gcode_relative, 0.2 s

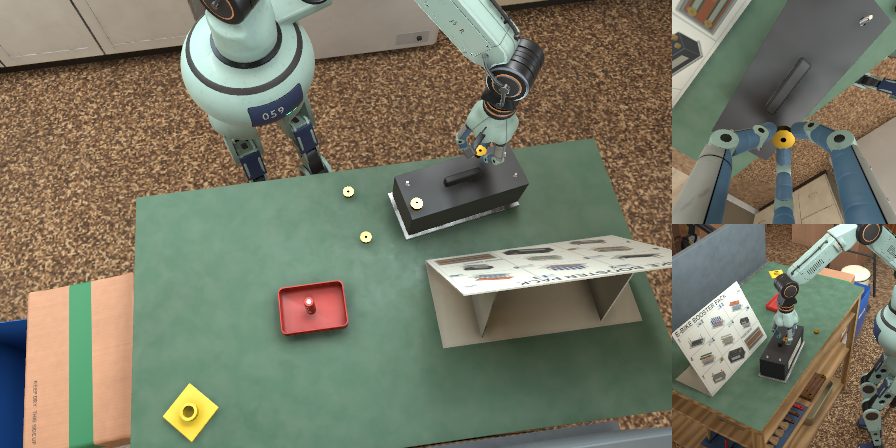R 505 278 159, 0 0 -100, -99 11 0, 20, tips 0 -18 146, 15 9 146, -15 8 146. Base. Camera 850 -241 1097, -35 18 -92, 51 86 -3

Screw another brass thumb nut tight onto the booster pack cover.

G91 G1 X10.2 Y42.8 Z-0.3 A0.0 B-0.3 C17.2 S4.6
